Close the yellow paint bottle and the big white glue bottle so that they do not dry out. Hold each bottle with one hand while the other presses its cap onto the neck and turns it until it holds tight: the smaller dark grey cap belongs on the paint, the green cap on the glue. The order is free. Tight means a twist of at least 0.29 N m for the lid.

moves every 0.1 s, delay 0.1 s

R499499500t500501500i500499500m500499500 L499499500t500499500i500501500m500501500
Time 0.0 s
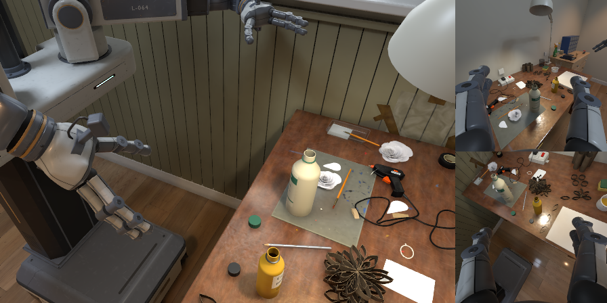C542 R469594338566573518513513402126t500425646i512574647m488574647e413555345 L532585460538507408408507463126t500575645i512426647m488426647e484579509

R501503501498498500500t500509500i500491500m500491500 L500502497t500491500i500509500m500509500
R505508503495494500500t500512500i500488500m500488500 L501508492499500500500t500488500i500512500m500512500
R510517505491488500500t500511500i500489500m500489500 L502517483t500489500i500511500m500511500
R515525506486483501500t500508499i500490499m500490499 L503526475498501499500t500491500i500511500m500511500
R519531508482478501500t500507500i500489500m500489500 L503533469498501499500t500493500i500511500m500511500
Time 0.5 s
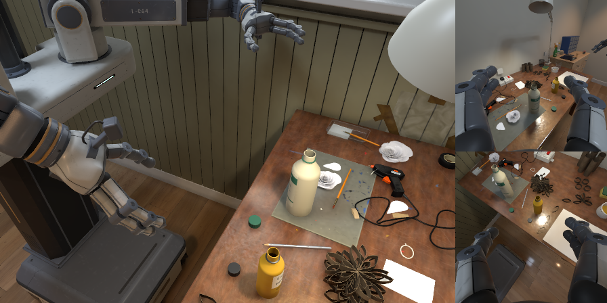C542 R473601340562576519529500404105t500438646i512560647m488560647e418559345 L533592453537505407407507463105t500562646i512439647m488439647e485585504

R521534509478472501500t500506500i500489500m500489500 L503536466498500500500t500494500i500511500m500511500
R521535509476468501500t500506500i500488500m500488500 L501536465498500500500t500494500i500509500m500509500
R521535509476466501500t500507500i500489500m500489500 L499537465498500500500t500494500i500504500m500504500
R521536510477465501500t500507500i500489500m500489500 L496537465498500500500t500493500i500503500m500503500
R521536510477464501500t500508500i500488500m500488500 L494537465499500501500t500499500i500504500m500504500
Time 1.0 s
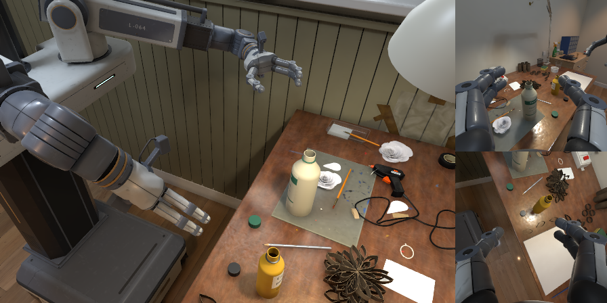C542 R483619344552584518572470437081t500447646i512545647m488545647e430568348 L533610436537502407407506463086t500554646i512451647m488451647e486600493

R521535510478463501500t500509500i500489500m500489500 L492536466t500487500i500514499m500514499
R520535510479462502500t500509500i500495500m500495500 L490536466500500501500t500498500i500501500m500501500
R520536509480461502500t500509500i500496500m500496500 L487535466500500502500t500490500i500506500m500506500
R520536509481461503500t500509500 L485535466501500502500t500503499i500494500m500494500
R519536509482460504500t500503499i500495499m500495499 L483534467502500502500
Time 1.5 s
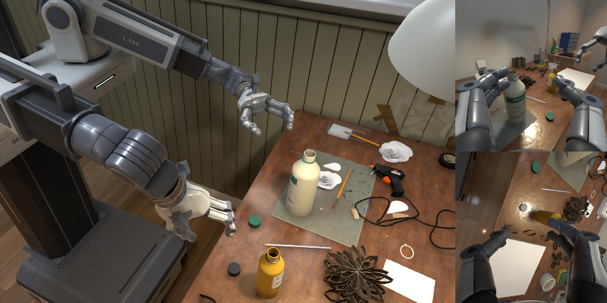C542 R495641350535592515591462519057t500460646i512534647m488534647e452582352 L528632416537502407407503463069t500544646i512458647m488458647e482619475

R519536509483460504500t500515497i500487497m500487497 L481534468502500502500i500495500m500495500
R517535508484459504500t500503500i500498500m500498500 L480532469502500503500
R515534507485458505500t500514498i500493499m500493499 L481529472503500503500
R512530505487457506500t500497501i500507501m500507501 L482524476504500502500
R509526504489457507500 L484521479504500502500
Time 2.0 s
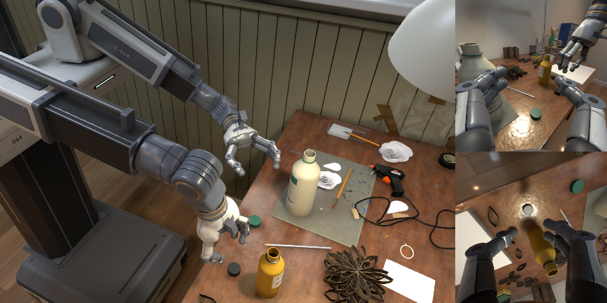C542 R504660353518598508550484585037t500472644i512526646m488526646e470595357 L518649400537508407407501463078t500548645i512453647m488453647e475630462

R506522504490458508500 L486517483505500503500
R504517503492460507500 L489514486505501503500
R502513502494466506500 L491510489504501502500
R501510501496475505500 L493507492503500501500
R500506501497483504500 L495504495502500501500
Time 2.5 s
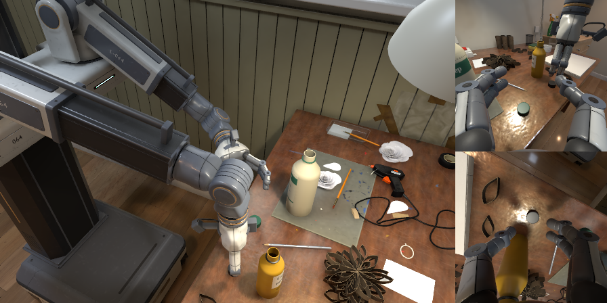C542 R506669354503600502492499600049t500466645i512533646m488533646e480602361 L513656393536515408407500464078t500548645i512453647m488453647e472632457

R500502500498490502500 L497502498
R500500500 L498500499501500500500
R499499500500499500500
R499499500
hold
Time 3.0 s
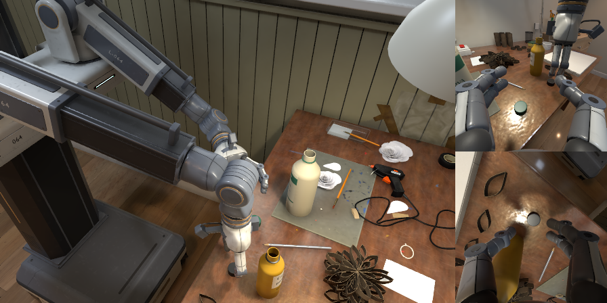C542 R506671354500600500479500598049t500466645i512533646m488533646e483604362 L512657392536517408407500463078t500548645i512453647m488453647e471632455

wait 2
R499498501
L499497500
R499497501
R499498500
hold
R499499500
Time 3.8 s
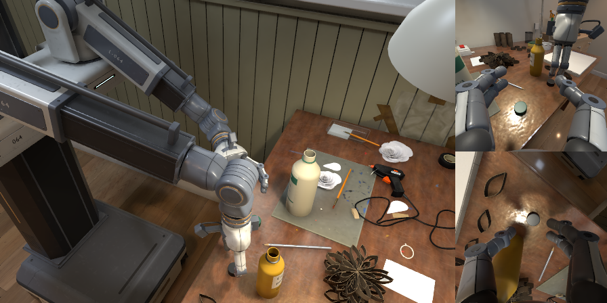C542 R506670355500600500479500598049t500466645i512533646m488533646e482603362 L512657392536517408407500463078t500548645i512453647m488453647e471631455

R499500501t500504500i500496500m500496500
R500507502t500509498i500494499m500494499
R500515502t500503500i500497500m500497500
R500519502t500511498i500492499m500492499
R500519502t500498501i500500501m500500501
R500516501500499500500i500501501m500501501
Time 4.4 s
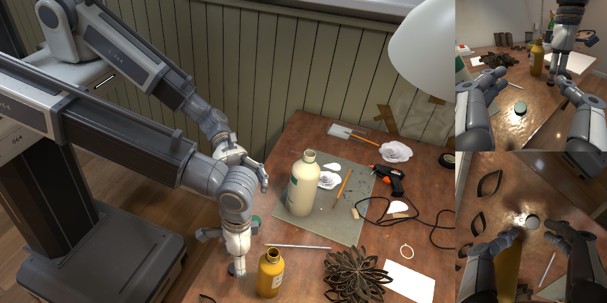C542 R506677355500600500479500598035t500475644i512527646m488527646e483610362 L512657392536517408407500463078t500548645i512453647m488453647e471631455

R499511501
R499506500
R499503500
hold
hold
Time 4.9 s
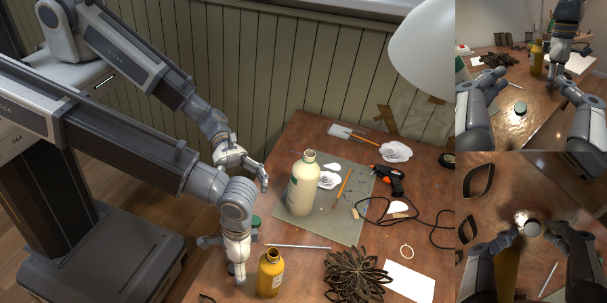C542 R506682355500600500479500598041t500471645i512529647m488529647e483613362 L512657392536517408407500463078t500548645i512453647m488453647e471631455

Ri500499500m500499500
R500499501t500509500i500491500m500491500 Lt500509500i500491500m500491500
Rt500512500i500488500m500488500 Lt500511500i500489500m500489500
R500500500t500512500i500488500m500488500 Li500490500m500490500
Rt500504499i500496499m500496499
Rt500513494i500488495m500490496
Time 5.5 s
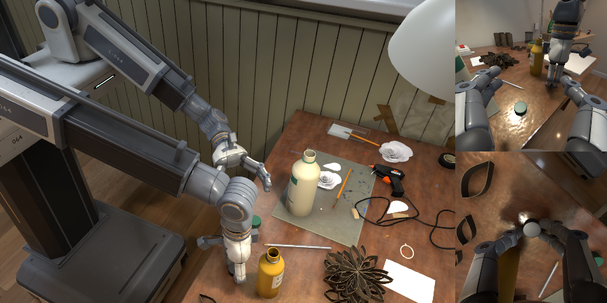C542 R506682355500600500479500598023t500480646i512520647m488518647e483614362 L512657392536517408407500463098t500558645i512443647m488443647e471631455

Rt500525487i500479491m500482492
Rt500531483i500474488m500477489
R499496500t500524488i500478491m500483493 L499499499
R499484500t500521491i500480492m500485494 L499502492
R499467499500498500500i500479492 L499506482
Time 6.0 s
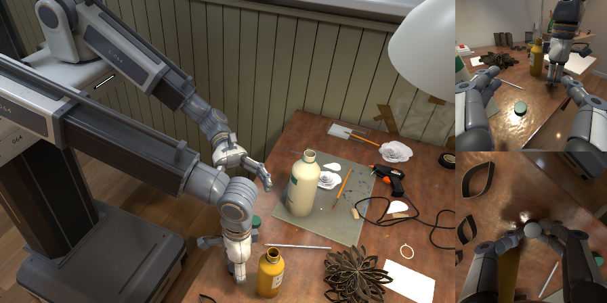C542 R506680355500600500479500598019t500482644i512520646m488516645e483612362 L512657390536517408407500464100t500559645i512442647m488442647e471632454

R498448498500489500500 L500509470
R496435498500478500500 L502509460
R495436500500471500500t500524489i500477491m500483494 L505507456
R495445501500469500500t500527486i500475489m500481492 L508504457
R501454500500468500500t500530484i500472488m500478491 L509500464
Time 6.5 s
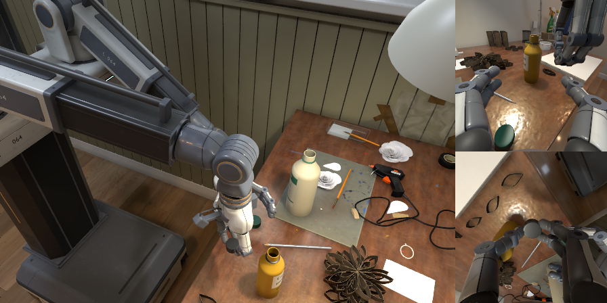C542 R505653355500600500448500585019t500482644i512520646m488516645e481591362 L514662372536517408407500464100t500559645i512442647m488442647e473636441

R510461497500469500500i500472487m500478490 L508498473
R520472493500477500500 L505498484
R526483490500485500500 L503498492
R521492491500493500500t500527486i500474489m500480492 L501498496
R513497494t500522490i500478491m500485494
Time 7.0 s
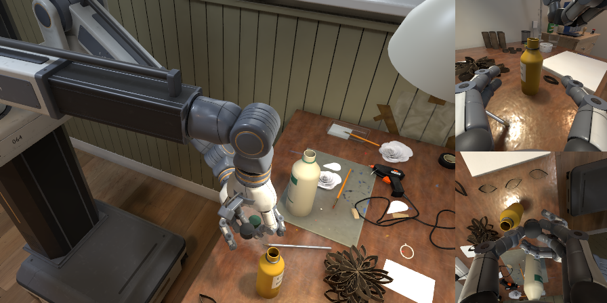C542 R514639352500600500418500557018t500483644i512519646m488516645e488577360 L518662362536517408407500463100t500559645i512442647m488442647e478637430

R505500497500500500500t500520491i500479492m500486495
hold
hold
hold
R499498501 L502500494t500490500i500507500m500507500
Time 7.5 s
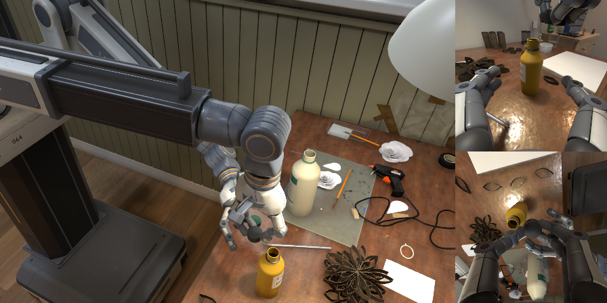C542 R516639350500600500417500556019t500482644i512520646m488516646e492577358 L518662361536517408407500463100t500559645i512442647m488442647e478637430

L505502486t500486500i500511500m500511500
L509503478t500488500i500511500m500511500
L511504475t500493500i500511500m500511500
L510503477i500511500m500511500
L507502483t500497500i500511500m500511500
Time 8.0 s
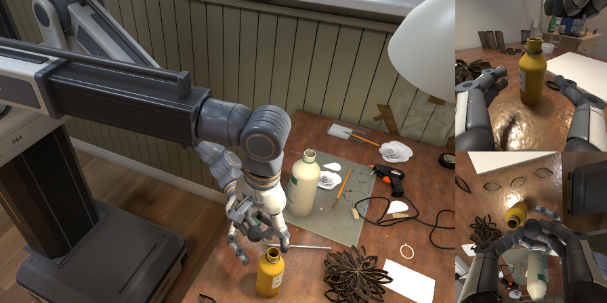C542 R516639351500600500417500556019t500482644i512520646m488516646e492577358 L522664352536517408407500464074t500546645i512455647m488455647e482639422

L503500490t500495500i500512500m500512500
L501499495t500493500i500512500m500512500
Lt500490500i500512500m500512500
Lt500488500i500506500m500506500
Lt500488500i500506500m500506500
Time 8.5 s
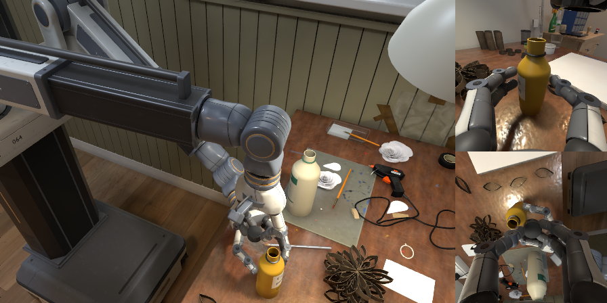C542 R516639350500600500417500556019t500482644i512520646m488516646e492577358 L524664348536517408407500463049t500538645i512471647m488471647e484641417

Lt500495499i500506498m500505498
Lt500483495i500518495m500517495
Lt500470489i500528490m500527490
Lt500465487i500529489m500528490
Lt500464487i500530489m500528490
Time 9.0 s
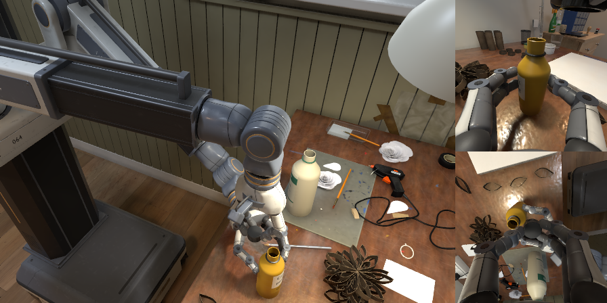C542 R516639350500600500417500556019t500482644i512520646m488516646e492577358 L524665348536517408407500463044t500534645i512472647m488474646e484641417

L498497501
L498495501
R503498498 L495494502
R508498496 L493495503
R513499494 L493499503
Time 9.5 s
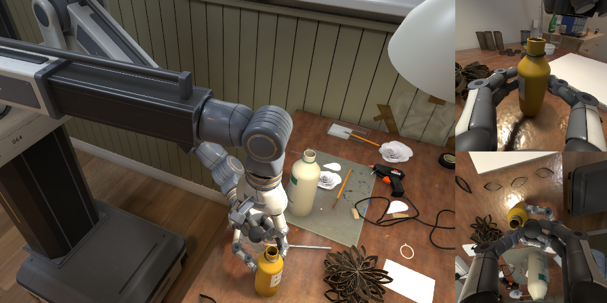C542 R518639350500600500417500556019t500482644i512520646m488516646e494577357 L522663348536517408407500463043t500534645i512473647m488474646e483639418

R514499493 L495502502
R511499495 L497502501
R505498498
R501498500 L499500500
R500498500
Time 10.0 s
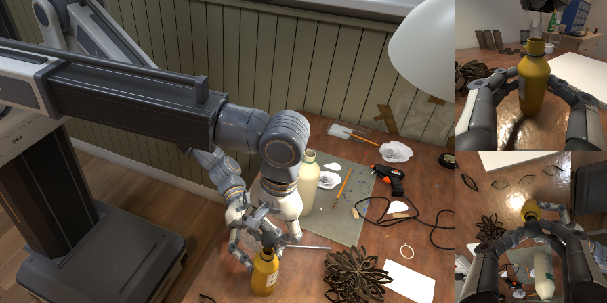C542 R523639347500600500417500556019t500482644i512520646m488516646e499577355 L521665349536517408407500463043t500534645i512473647m488474646e482641418

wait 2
L499500500
hold
R499500500
R499504500
R499509500
R500512500i500478491
R500512500
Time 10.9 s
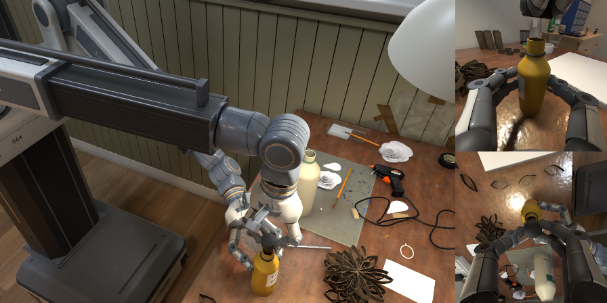C542 R523642347500600500417500556019t500482644i512520646m488516646e499580355 L521665349536517408407500463043t500534645i512473647m488474646e482641418

R499511500
R499509500
R499506500
R500504501
hold
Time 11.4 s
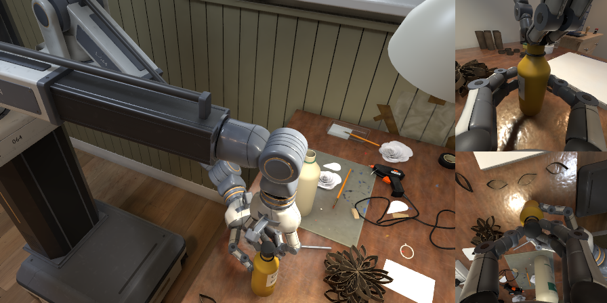C542 R523647347500600500417500556019t500482644i512520646m488516646e499584355 L521665349536517408407500463043t500534645i512473647m488474646e482641418

R499500501
hold
R499499500
hold
hold
R499501500
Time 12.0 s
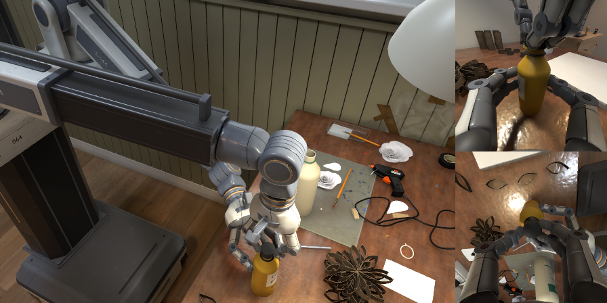C542 R523648347500600500417500556019t500482644i512520646m488516646e499585355 L521665349536517408407500463043t500534645i512473647m488474646e482641418

R499503501500501500500
R499503501500502500500
R500503500500506500500t500524489i500476490m500484494
R500503500500516500500t500527486i500474488m500482492
R500503500500528500500t500530485i500471487m500479491
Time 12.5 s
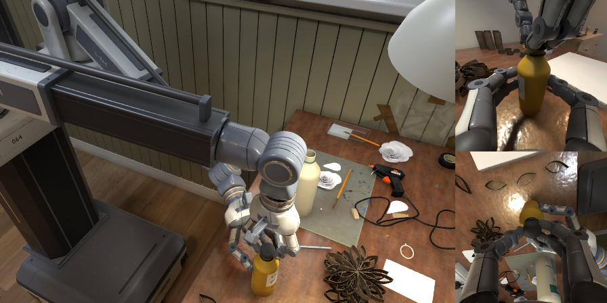C542 R523648347500600500421500562018t500482644i512519646m488515646e499585354 L521665349536517408407500463043t500534645i512473647m488474646e482641418

R499503500500541500500t500529484
R499503499500550500500i500472487
R499502499500554500500
R499502499500555500500
R498502500500556500500
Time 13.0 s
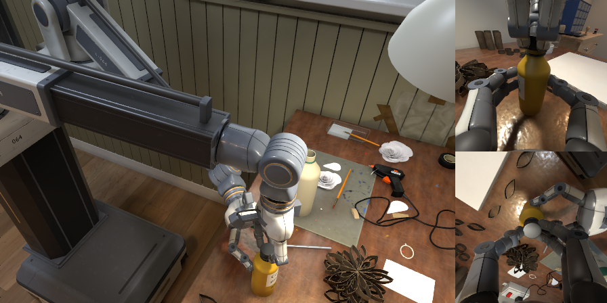C542 R523649346500600500481500598018t500482644i512519646m488515645e499585354 L521665349536517408407500463043t500534645i512473647m488474646e482641418

R498502500499556500500
R498502500499555500500
R498502501500555500500
R498502501500555500500
R498502501500555500500
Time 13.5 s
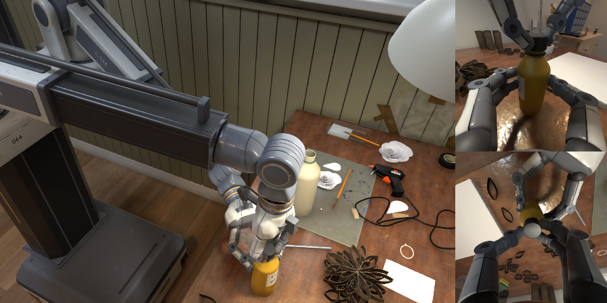C542 R522649346500600500572500569018t500482644i512519646m488515645e498585354 L521665349536517408407500463043t500534645i512473647m488474646e482641418

R498502502500555500500
R498502502500555500500
R498502502500555501500
R499502502500555501500
R499501503500555500500
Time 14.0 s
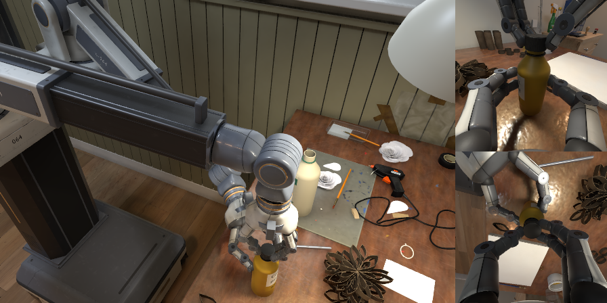C542 R521649346500600500597500477018t500482644i512519646m488515645e497586354 L521665349536517408407500463043t500534645i512473647m488474646e482641418

R499501503500555500500
R500501503500555500500
R500501503501555500500
R500501503501555500500
R501501502500554500500
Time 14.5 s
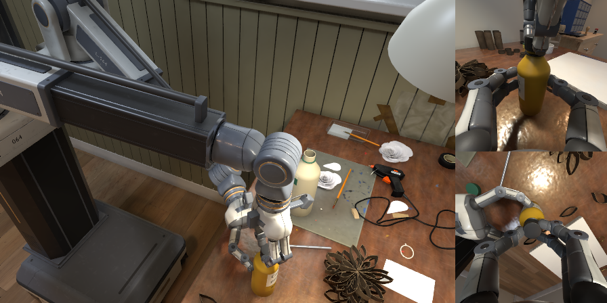C542 R521649347501600500534500406018t500482644i512519646m488515645e497586355 L521665349536517408407500463043t500534645i512473647m488474646e482641418

R501501502500551501500
R501501502501546500500
R501501501501539500500
R500501501500534500500
R500501501500529500500 L499500500500500500500
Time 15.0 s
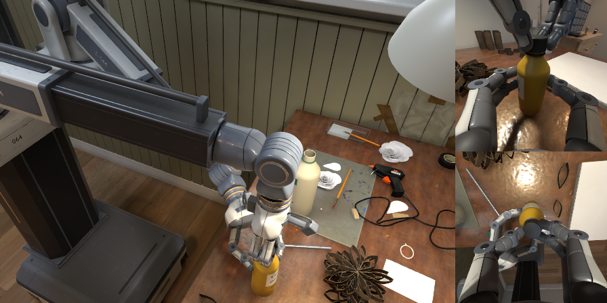C542 R522649347500600500446500416018t500482644i512519645m488515645e498586355 L521665349536517408407500464043t500533645i512472647m488473647e482641418

R500500501501524500500
R500500501501519500500 L500500500t500468488i500531488m500530488
R500501501500514500500
R500501501500508500500
hold
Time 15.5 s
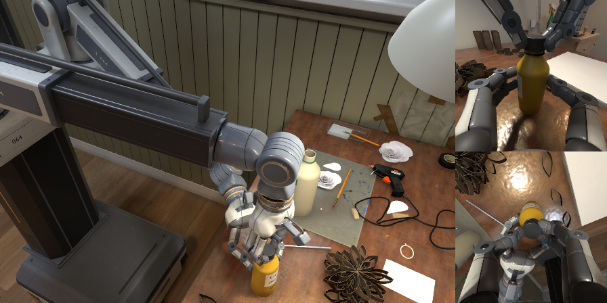C542 R522649347500600499423500436018t500482644i512519645m488516646e498586355 L521665349534517408406500465042t500532644i512472647m488473647e482641419

hold
R500500501t500516494i500485495m500489497 Lt500483496i500517495m500516495
R500499501t500501500i500499500m500499500 L500500501t500501500i500501500m500501500
Rt500498500i500501500m500501500 Lt500502500i500499500m500499500
R499499501t500497500i500502500m500502500 L499500501t500503500i500497500m500497500
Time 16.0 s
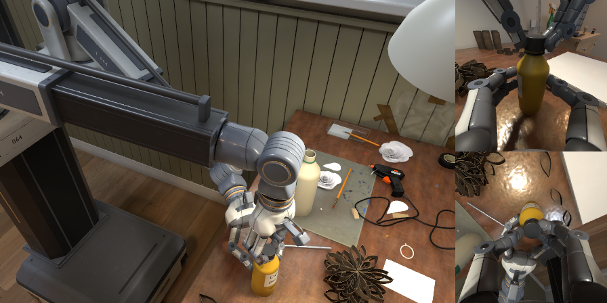C542 R522649347500600500422499438021t500481645i512520646m488517646e499586355 L521665349535517408406500465044t500533644i512471647m488472647e483641419

R499498501t500497500i500503500m500503500 L499500501t500503500i500496500m500496500
R499496501t500492500i500509500m500510500 L498499503t500508500i500490499m500489499
R499492501t500483500i500519500m500521500 L497497506t500515501i500485499m500484499
R499487501t500476501i500526500m500527500 L495496510t500511501
R498479502t500473500i500528500m500528500 L491495516t500505501m500492500
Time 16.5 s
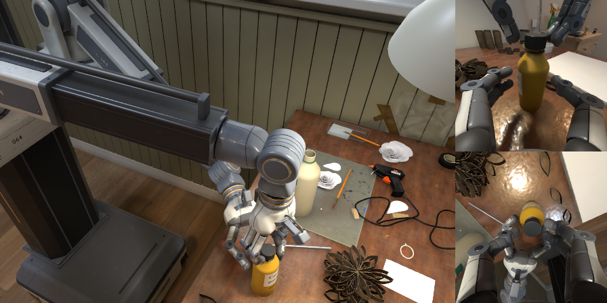C542 R522647348500600500421500439046t500468645i512532646m488530647e498585355 L520665351536517408407500464067t500544645i512460647m488460647e481641420

R497473503501499499500t500479500i500520500m500521500 L486495521500501501500i500497500m500497500
R493470507506491496500 L482493524499504508500
R490473511512481492500t500494500 L479491525498507516500
R486478515517473486500 L475490524500510526500
R483485519520468481500 L473489523503512533500
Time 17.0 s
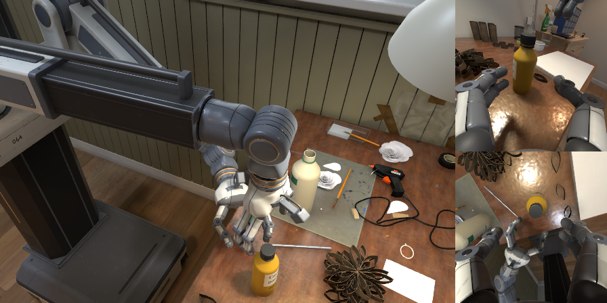C542 R519634352507599512434514426095t500444645i512556646m488555647e493574353 L511662362526521406406484470075t500546645i512454647m488455647e477636430

R482491521519468475500 L473489523508511537500
R481496522517470472500 L475489524513508538500
R481500522514474469500 L480489524519503537500
R481504523511479466500 L488491524524499536500
R480507523507484465500 L500494524528493534500
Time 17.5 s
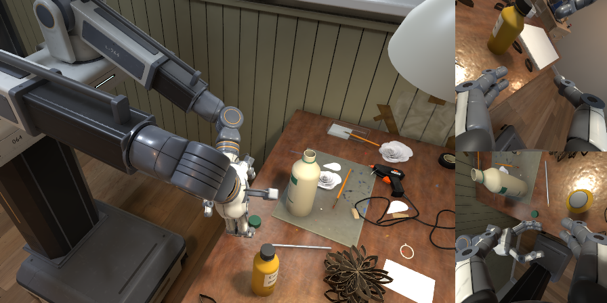C542 R510632365537576553503556418096t500443646i512556646m488556647e465583344 L498657376491550414436431467074t500546645i512454647m488454647e483616440

R480510523504488464500 L512498523532487532500
R482513523501492464500 L522504522535481528500
R483514522498497464500 L528510519536476524500
R484514520494501466500 L530515514537470519500
R486513518491505468500 L528517509538465514500
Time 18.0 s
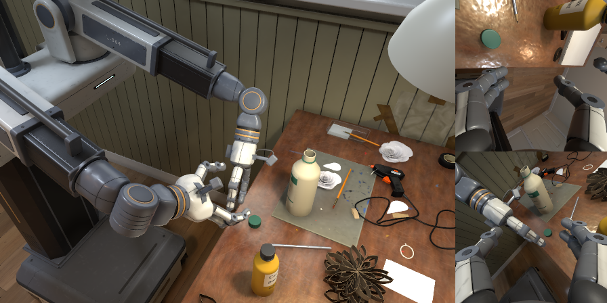C542 R502637376566544560544543421096t500443646i512556646m488556647e444601350 L507661387482582446487444418074t500546645i512454647m488454647e494605433

R489512515489509471500 L524517504537460507500
R491510512487511475500 L520514501534459501500
R493507509488510482500 L515510499527464497500
R495505507491509488500 L511507498520472495500
R497502505494506493500 L506504499512483496500
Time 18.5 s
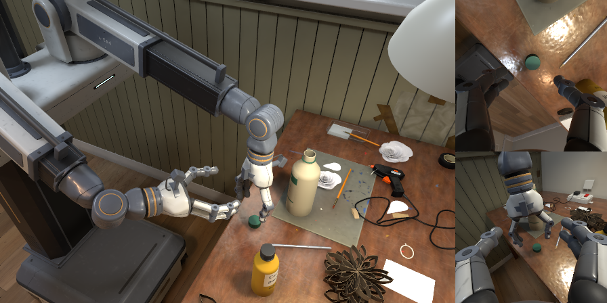C542 R498643382590519540540505408096t500443646i512556646m488556647e424618368 L519669390497600494555497417074t500546645i512454647m488454647e500603409

R498500503496503496500 L503502500506491497500
L501501500503496498500
R499499501
R499499501500500500500 L499499500500500500500
hold
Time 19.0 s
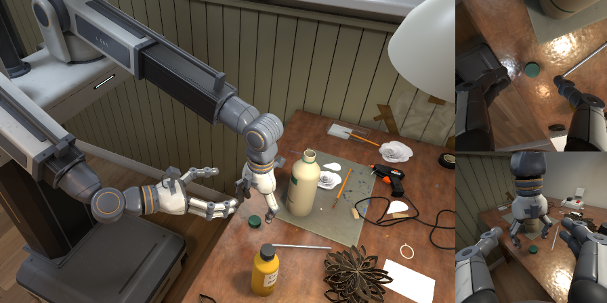C542 R497643382591517537537500407096t500443646i512556646m488556647e423619370 L520670390500600500562500422074t500546645i512454647m488454647e500604405

L499500500t500495500i500504500m500504500
L499506498t500488500i500512500m500512500
L498514497t500488500i500512500
L498519497t500490500i500511500m500511500
L499520498t500491499i500507499m500507499
L499517499500501500500t500498500i500503500m500503500
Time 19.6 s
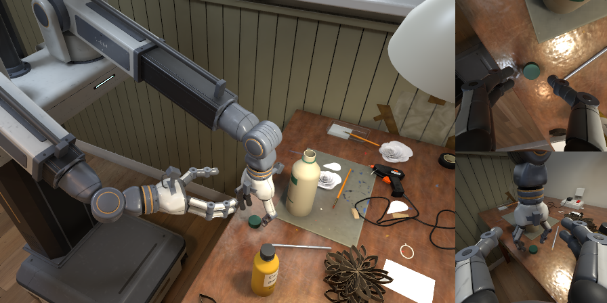C542 R497643382591518537537500407096t500443646i512556646m488556647e423619370 L519676389500600500562500422052t500535645i512465647m488465647e500608404

L499512499t500490498i500508499m500508499
L499507500t500501500i500501500m500501500
L499503501
L500501501t500505501
hold
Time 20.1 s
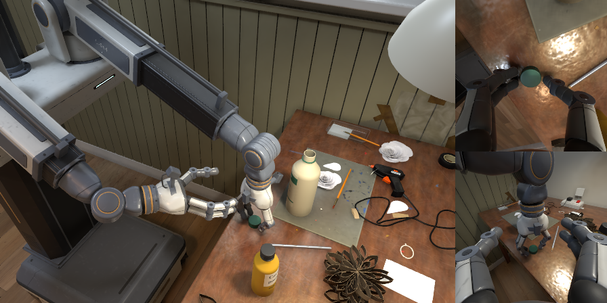C542 R497643382591518537537500407096t500443646i512556646m488556647e423619370 L519682388500600500561500421041t500529645i512471646m488471646e500614404

hold
L499498500
Rt500497500i500503500m500504500 Lt500497500i500503500m500504500
Rt500489500i500511500m500511500 L500499500t500489500i500511500m500511500
Rm500511500 L501499501t500488500m500511500
L501499501t500492500i500507500m500507500
L501499501t500492498i500506499m500506499
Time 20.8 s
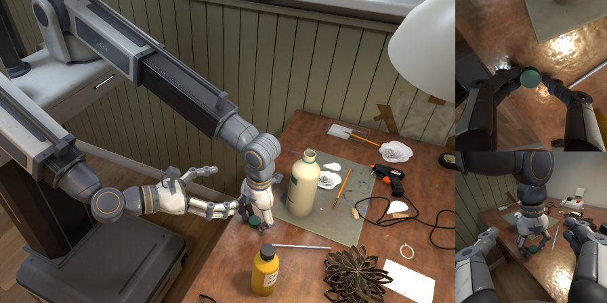C542 R497643382591518537537500407115t500433646i512565647m488565647e423619370 L519682388500600500561500421027t500523645i512478646m488479646e500614404

Lt500481492i500515495m500514495
Lt500470484i500524490m500523490
Lt500469483i500526489m500524489
L499498500t500474488i500523491m500522492
L499489500t500479492i500520493m500518494
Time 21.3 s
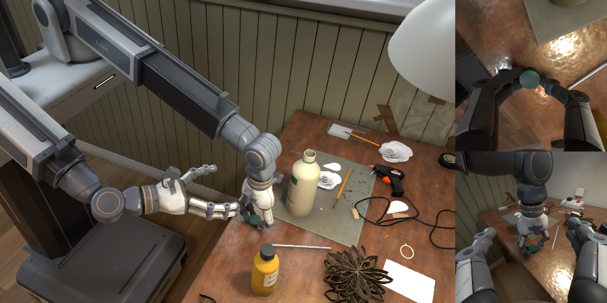C542 R497643382591518537537500407118t500432646i512566646m488567647e423619370 L520683388500600500561500421023t500520644i512479646m488480646e501614404

R501499501 L499478501
R507501503 L500464501t500479491
R516504507 L500451501
R530507512 L500440501
R541509517 L500433502t500474488i500522491m500520492
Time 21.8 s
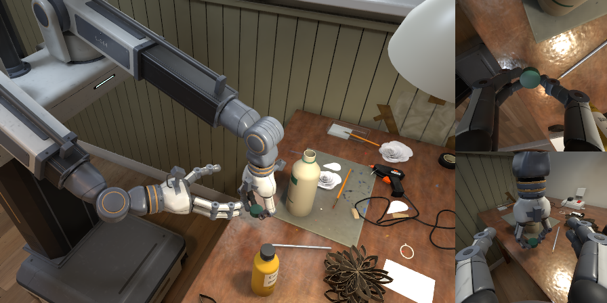C542 R501644384591518537537500407118t500432646i512566646m488567647e426620371 L520669389500600500561500421023t500521645i512479646m488481646e500602404

R548509519 L502431502t500471486i500524490m500523491
R550508520 L505432504500499500500t500469483i500527488m500525489
R545506518 L515438511500496500500t500469484
R538503515 L525446519500494500500
R528502511 L535462526500493501500
